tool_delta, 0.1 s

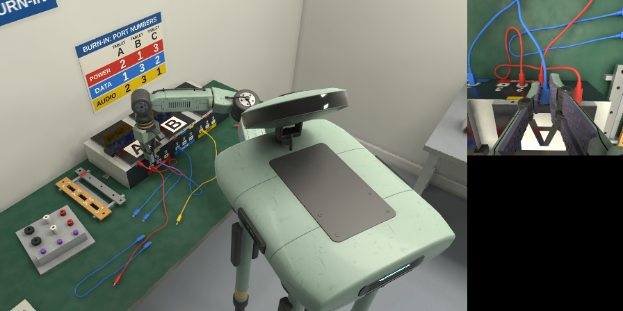R -302 1005 1101, 2 100 -1, -61 0 -79, 12. Base. Camera 1125, 1 67 74, 100 -1 0

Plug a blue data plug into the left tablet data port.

R500500500500498500514 B500500500
